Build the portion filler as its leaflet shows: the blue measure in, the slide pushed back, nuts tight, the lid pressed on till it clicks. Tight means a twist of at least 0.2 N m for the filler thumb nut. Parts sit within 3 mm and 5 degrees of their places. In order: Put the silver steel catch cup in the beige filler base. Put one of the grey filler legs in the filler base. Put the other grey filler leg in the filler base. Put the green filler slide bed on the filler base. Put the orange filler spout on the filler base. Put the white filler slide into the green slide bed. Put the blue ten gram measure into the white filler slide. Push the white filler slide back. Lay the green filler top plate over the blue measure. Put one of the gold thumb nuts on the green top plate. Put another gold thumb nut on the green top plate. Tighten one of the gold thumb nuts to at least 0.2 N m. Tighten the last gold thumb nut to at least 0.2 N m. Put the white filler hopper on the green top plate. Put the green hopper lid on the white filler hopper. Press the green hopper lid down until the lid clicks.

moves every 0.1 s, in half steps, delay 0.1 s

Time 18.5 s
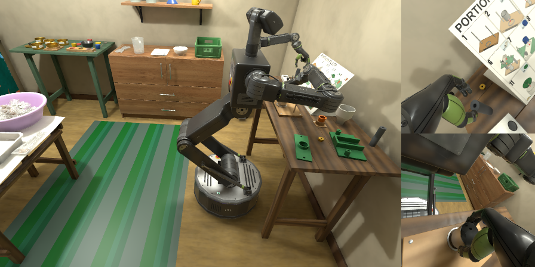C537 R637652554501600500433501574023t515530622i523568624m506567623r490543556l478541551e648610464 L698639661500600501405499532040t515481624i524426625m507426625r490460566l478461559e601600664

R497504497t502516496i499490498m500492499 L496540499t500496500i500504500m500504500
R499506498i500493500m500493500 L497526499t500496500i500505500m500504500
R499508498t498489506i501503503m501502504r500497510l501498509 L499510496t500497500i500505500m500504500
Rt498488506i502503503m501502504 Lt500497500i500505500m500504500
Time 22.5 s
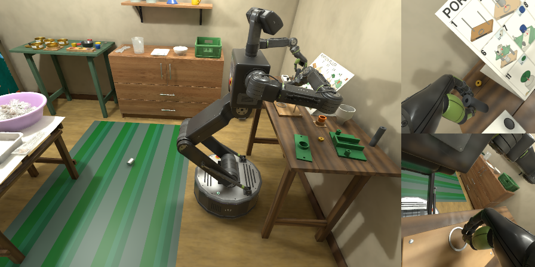C537 R637654554501600500433501574000t515543624i523552625m506551625r490541560l478540555e648611464 L698646661500600501405500532019t515472624i524438625m506437625r490458556l478459551e601601664

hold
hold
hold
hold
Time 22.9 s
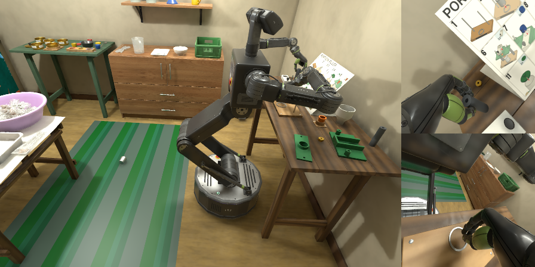C537 R637654554501600500433501574000t515543624i523552625m506551625r490541560l478540555e648611464 L698646661500600501405500532019t515472624i524438625m506437625r490458556l478459551e601601664

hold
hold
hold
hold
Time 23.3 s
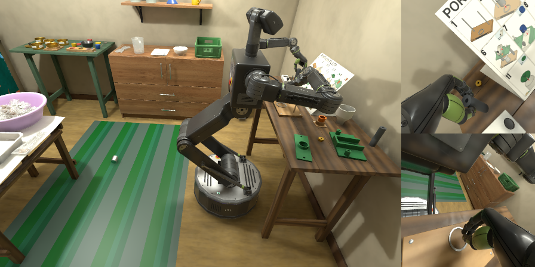C537 R637654554501600500433501574000t515543624i523552625m506551625r490541560l478540555e648611464 L698646661500600501405500532019t515472624i524438625m506437625r490458556l478459551e601601664

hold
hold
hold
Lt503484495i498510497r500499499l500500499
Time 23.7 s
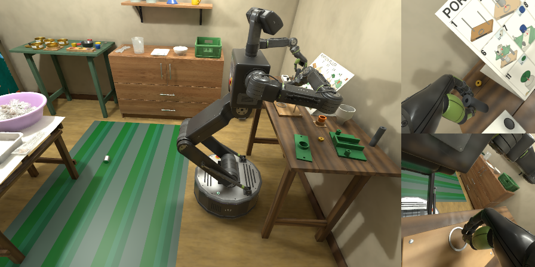C537 R637654554501600500433501574000t515543624i523552625m506551625r490541560l478540555e648611464 L698646661500600501405500532019t515472624i524438625m506437625r490458556l478459551e601601664

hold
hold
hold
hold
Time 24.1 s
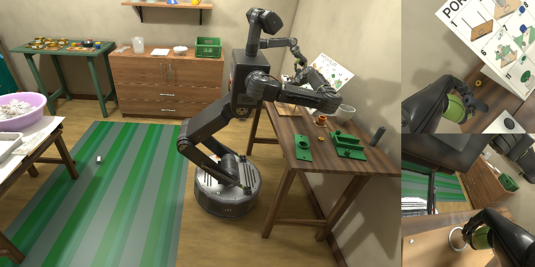C537 R637654554501600500433501574000t515543624i523552625m506551625r490541560l478540555e648611464 L698646661500600501405500532019t516472624i524438626m506437625r490457556l478459551e601601664

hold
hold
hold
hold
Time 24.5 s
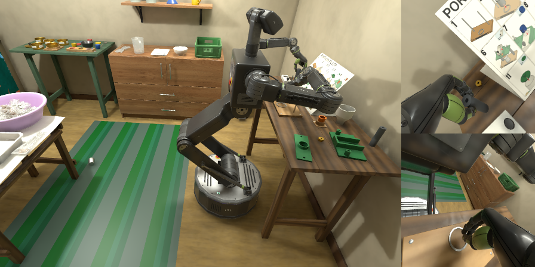C537 R637654554501600500433501574000t515543624i523552625m506551625r490541560l478540555e648611464 L698646661500600501405500532019t516472624i524438626m506437625r490457556l478459551e601601664

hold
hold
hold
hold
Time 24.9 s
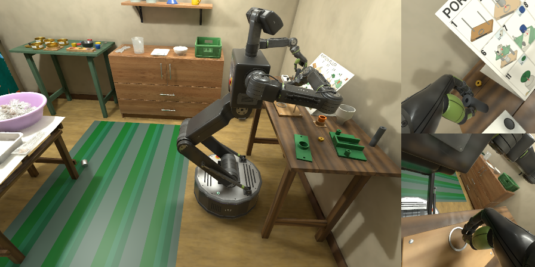C537 R637654554501600500433501574000t515543624i523552625m506551625r490541560l478540555e648611464 L698646661500600501405500532019t516472624i524438626m506437625r490457556l478459551e601601664

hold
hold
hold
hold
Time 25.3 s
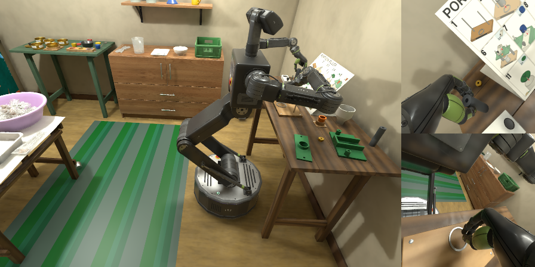C537 R637654554501600500433501574000t515543624i523552625m506551625r490541560l478540555e648611464 L698646661500600501405500532019t516472624i524438626m506437625r490457556l478459551e601601664

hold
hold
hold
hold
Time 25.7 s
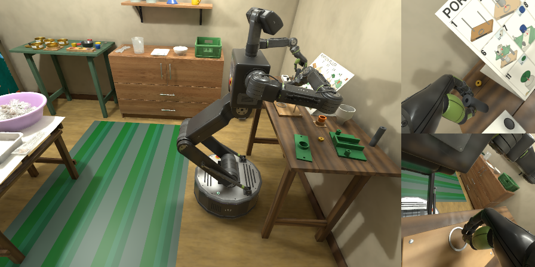C537 R637654554501600500433501574000t515543624i523552625m506551625r490541560l478540555e648611464 L698646661500600501405500532019t516472624i524438626m506437625r490457556l478459551e601601664

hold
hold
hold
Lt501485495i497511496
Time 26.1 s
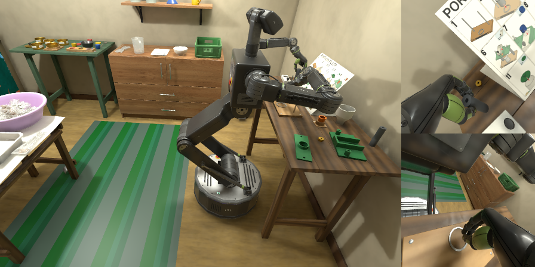C537 R637654554501600500433501574000t515543624i523552625m506551625r490541560l478540555e648611464 L698646661500600501405500532019t516472624i524438626m506437625r490457556l478459551e601601664

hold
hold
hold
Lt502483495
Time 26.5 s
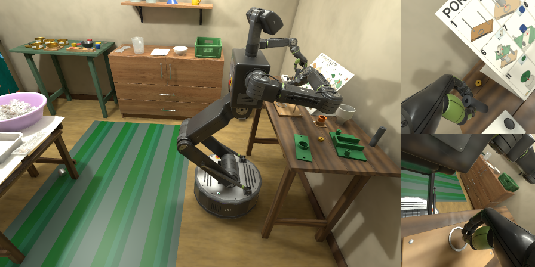C537 R637654554501600500433501574000t515543624i523552625m506551625r490541560l478540555e648611464 L698646661500600501405500532020t515472624i523438625m506437625r490457556l478459551e601601664

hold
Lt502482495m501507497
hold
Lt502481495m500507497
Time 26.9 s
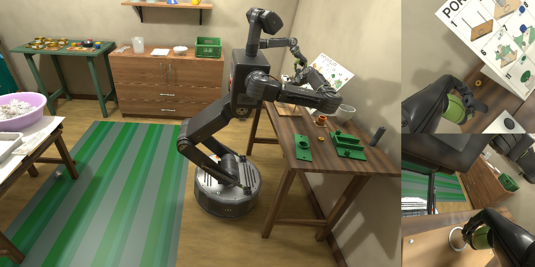C537 R637654554501600500433501574000t515543624i523552625m506551625r490541560l478540555e648611464 L698646661500600501405500532020t515472624i523438625m507437625r490457556l478459551e601601664

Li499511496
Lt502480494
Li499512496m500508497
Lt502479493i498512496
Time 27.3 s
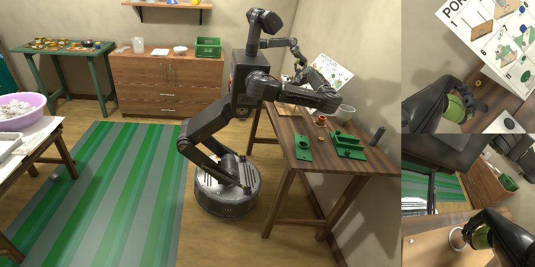C537 R637654554501600500433501574000t515543624i523552625m506551625r490541560l478540555e648611464 L698646661500600501405500532019t515472624i524439625m506437625r490457556l478459551e601601664

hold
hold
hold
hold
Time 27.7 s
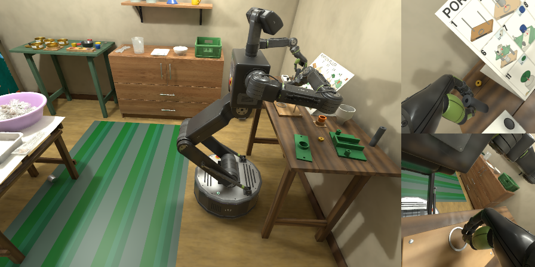C537 R637654554501600500433501574000t515543624i523552625m506551625r490541560l478540555e648611464 L698646661500600501405500532019t515472624i524438625m507437625r490457556l478459551e601601664

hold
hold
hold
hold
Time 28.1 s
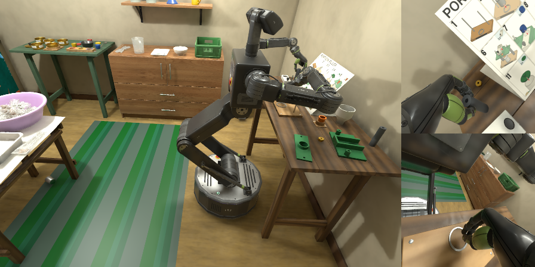C537 R637654554501600500433501574000t515543624i523552625m506551625r490541560l478540555e648611464 L698646661500600501405500532019t515472624i524438625m507437625r490457556l478459551e601601664

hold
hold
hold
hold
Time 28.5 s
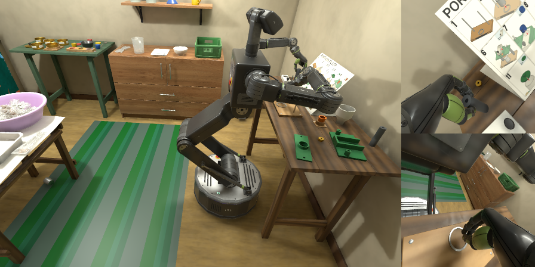C537 R637654554501600500433501574000t515543624i523552625m506551625r490541560l478540555e648611464 L698646661500600501405500532019t515472624i524438625m507437625r490457556l478459551e601601664

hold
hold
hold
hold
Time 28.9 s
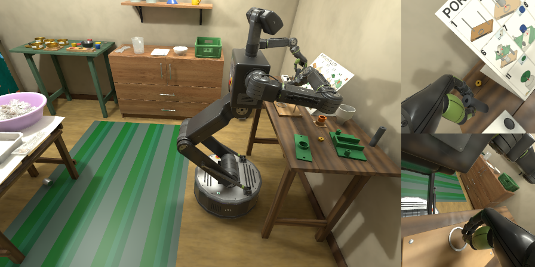C537 R637654554501600500433501574000t515543624i523552625m506551625r490541560l478540555e648611464 L698646661500600501405500532019t515472624i524438625m507437625r490457556l478459551e601601664

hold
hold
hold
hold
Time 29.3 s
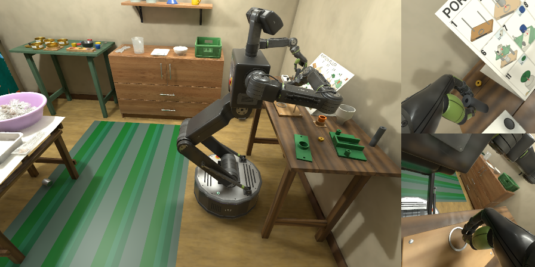C537 R637654554501600500433501574000t515543624i523552625m506551625r490541560l478540555e648611464 L698646661500600501405500532019t515472624i524438625m507437625r490457556l478459551e601601664

R492484490 Lt501490497i499506498m500505498
R484470478500498500500m500499499 Lt501500500i500501500m500501500
R470458455500494500500t500493502i501509502m500509502r500500502l501500501 Lt500502500i500498500m500498500
R454450433500492500500t500472503i502524503m501526503r500500504l500500502 L497494497t500503500i500495500m500495500
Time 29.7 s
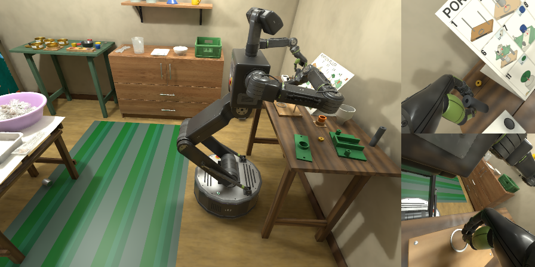C537 R633649550501600500431501573000t515542624i524554626m506554625r490541561l479540555e648608460 L698646661500600501405500532023t515474624i524437625m507436625r490457556l478459551e601601664

R447450419500490500500t500459501i501536501m501535501r500499505 L497478497t500509500i500487500m500489500r500501502l500501501
R445452413500490500500t500465498i499527499m500532498r500499503l500500502e477472432 L497460499t500509500i500488500m500489500r500502506l501502505
R454450408499490503500i498518497r500500502 L497450499t500505500i500493500m500493500r500501504l501501504
R466450404499488503500i499508498l500500502 L494446496r500503504l501502504
